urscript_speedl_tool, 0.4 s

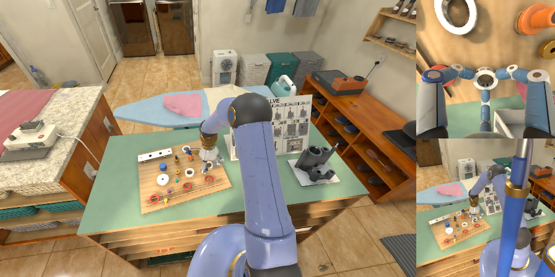R 3 737 523, 0 100 0, 40 0 92, 39, tips 0 -29 133, 24 14 133, -23 13 133. Base. Camera 750, 0 72 69, 100 0 0

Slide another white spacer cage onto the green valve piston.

speedl(in_tool([0.000, 0.000, -0.014, 0.00, 0.00, 0.00]), a=5)
rq_move(211)
set_thumb([0.000, 0.000, 0.000])
set_index([-0.003, -0.003, -0.004])
set_middle([0.003, 0.002, -0.003])
set_base([0.000, 0.000, 0.000])
